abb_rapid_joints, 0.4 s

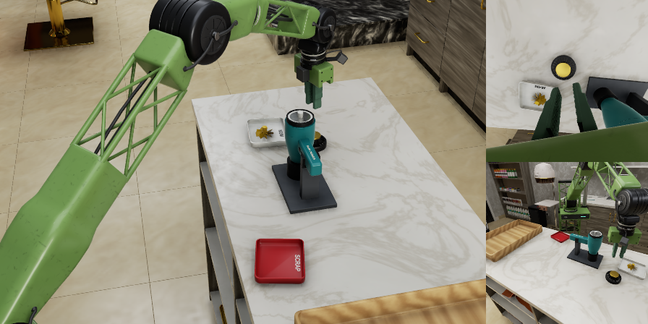R joints -8 52 62 -1 64 -160, 1071 133 134, 4 -1 -100, -21 -98 0, 22. Torso joints 641. Base. Camera -140 -896 1057, 56 60 -57, 72 -69 -3
MoveAbsJ [-7.7,51.9,62.0,-1.1,64.0,-159.8], vmax, fine, tool0;
g_MoveTo 21.7;
Set_torso [641.3];
Set_base [0.0,0.0,0.0];

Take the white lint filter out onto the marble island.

MoveAbsJ [-7.3,41.4,76.2,-5.6,51.8,-156.3], vmax, fine, tool0;
g_MoveTo 21.9;
Set_base [-0.1,-0.1,0.0];
